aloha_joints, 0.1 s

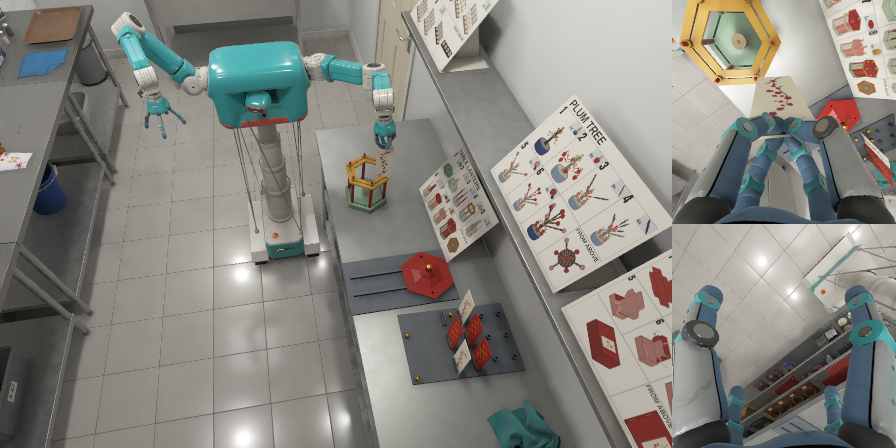R joints 12 144 0 118 -35 78 109, 293 -385 1284, 0 0 -100, 0 100 0, 126, tips 0 -73 123, 72 0 123, 0 72 123, -72 0 123. L joints 94 64 -67 56 -93 108 114, 556 458 1277, 6 12 -99, -24 97 10, 1, tips 0 7 122, 8 0 122, 0 -7 122, -7 0 122. Torso joints 560. Base. Camera 1734 60 2451, -58 10 -81, 17 99 0
[1.647, 1.118, -1.163, 0.972, -1.619, 1.885, 1.998, 0.01, 0.000, 0.007, 0.122, 0.008, 0.000, 0.122, 0.000, -0.007, 0.122, -0.007, 0.000, 0.122, 0.205, 2.519, -0.005, 2.055, -0.619, 1.363, 1.906, 1.00, 0.000, -0.073, 0.123, 0.072, 0.000, 0.123, 0.000, 0.072, 0.123, -0.072, 0.000, 0.123, 0.560, 0.000, 0.000, 0.000]

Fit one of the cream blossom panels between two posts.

[1.648, 1.111, -1.165, 0.958, -1.622, 1.884, 1.992, 0.00, 0.000, -0.012, 0.108, -0.021, 0.000, 0.098, 0.000, 0.023, 0.096, 0.022, 0.000, 0.097, 0.193, 2.520, 0.002, 2.049, -0.619, 1.362, 1.904, 1.00, 0.000, -0.073, 0.123, 0.072, 0.000, 0.123, 0.000, 0.072, 0.123, -0.072, 0.000, 0.123, 0.560, -0.047, 0.000, 0.000]
